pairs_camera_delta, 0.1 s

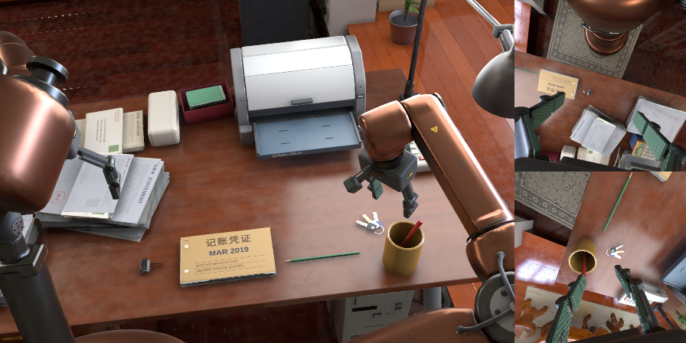R 285 59 1135, 27 49 83, -71 -47 51, 66. L -325 50 961, 7 68 73, -99 12 -1, 138. Camera 1810, -7 -68 -73

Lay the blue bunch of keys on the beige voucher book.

R: position x=-10 y=-13 z=+29 rotation rx=-6.0 ry=-8.3 rz=-1.9 grip=+22 | L: position x=+0 y=+0 z=+0 rotation rx=-0.1 ry=+0.0 rz=+0.0
